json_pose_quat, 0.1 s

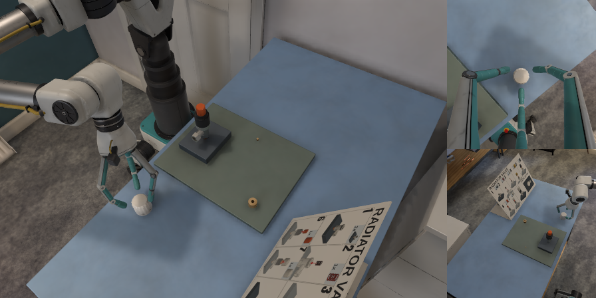R 392 -496 64, 24 -21 -95, -93 -34 -16, 59, tips 0 -36 199, 31 18 199, -32 18 199. Base. Camera 817 -673 779, -37 46 -81, 82 57 -5
{"arm": {"position": [0.392, -0.496, 0.064], "rotation": [0.017, 0.801, -0.575, 0.163], "gripper": 0.059, "thumb": [0.000, -0.036, 0.199], "index": [0.031, 0.018, 0.199], "middle": [-0.032, 0.018, 0.199]}, "base": [0.000, 0.000, 0.000]}

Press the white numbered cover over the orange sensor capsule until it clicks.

{"arm": {"position": [0.394, -0.497, 0.041], "rotation": [0.016, 0.801, -0.575, 0.164]}}
